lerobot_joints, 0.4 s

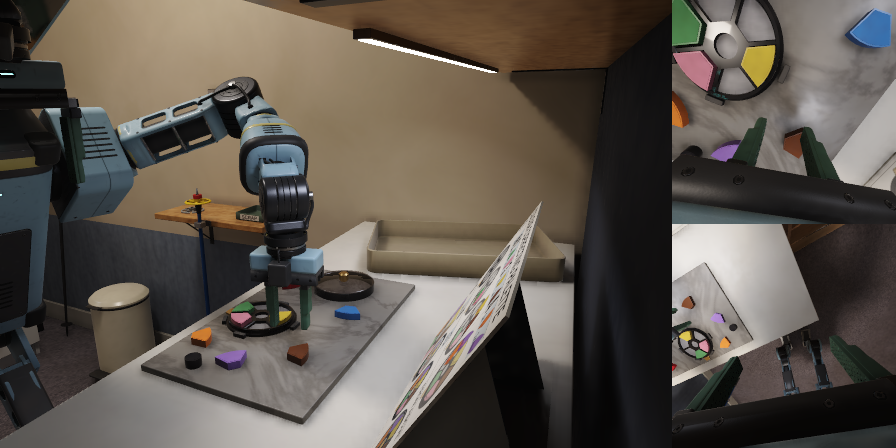R joints 155 5 -89 76 -59 101 -106, 464 27 1119, 0 0 -100, 0 -100 0, 110. L joints -24 130 37 99 109 -62 149, 525 363 841, 1 0 -100, 91 42 1, 44. Torso joints 341. Base. Camera 1040 -139 1200, -61 75 -26, 78 63 -1
{"right_j1.pos": 154.5, "right_j2.pos": 5.2, "right_j3.pos": -89.4, "right_j4.pos": 75.9, "right_j5.pos": -58.7, "right_j6.pos": 100.9, "right_j7.pos": -106.1, "right_grip.pos": 100, "left_j1.pos": -24.2, "left_j2.pos": 130.3, "left_j3.pos": 36.6, "left_j4.pos": 98.9, "left_j5.pos": 109.0, "left_j6.pos": -62.5, "left_j7.pos": 149.2, "left_grip.pos": 40, "t1.pos": 340.9, "forward.pos": 0.0, "left.pos": 0.0, "turn_left.pos": 0.0}

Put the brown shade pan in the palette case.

{"right_j1.pos": 154.5, "right_j2.pos": 5.3, "right_j3.pos": -89.4, "right_j4.pos": 75.9, "right_j5.pos": -58.7, "right_j6.pos": 100.8, "right_j7.pos": -106.1, "right_grip.pos": 100, "left_j1.pos": -29.4, "left_j2.pos": 136.9, "left_j3.pos": 39.1, "left_j4.pos": 90.4, "left_j5.pos": 113.4, "left_j6.pos": -61.3, "left_j7.pos": 152.9, "left_grip.pos": 40, "t1.pos": 340.9, "forward.pos": -0.3, "left.pos": 0.1, "turn_left.pos": 0.0}
